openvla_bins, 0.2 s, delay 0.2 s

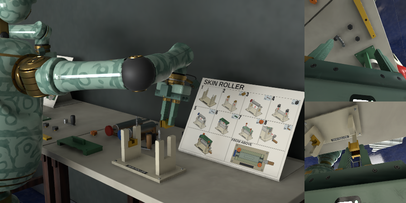R 49 62 1306, -18 98 4, 70 16 -69, 23. L -474 -97 1793, 2 97 22, -100 2 1, 110. Base. Camera 547, -1 -97 -23

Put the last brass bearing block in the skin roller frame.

127 141 131 128 129 128 1 128 128 128 128 128 128 255 128 128 128
